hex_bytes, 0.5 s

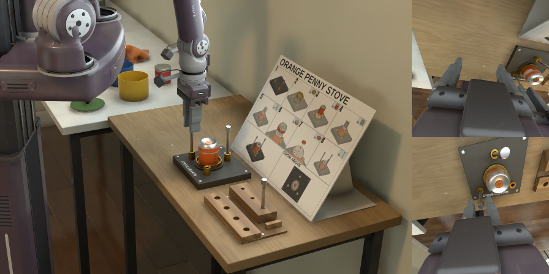R -26 756 1624, -1 100 -1, 43 0 -90, 28. L -26 736 1805, 1 100 0, 43 0 -90, 80. Base. Camera 877, 1 44 90, 100 -1 0

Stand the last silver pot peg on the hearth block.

8068616F0800800800B4580080080080080080024E800800800
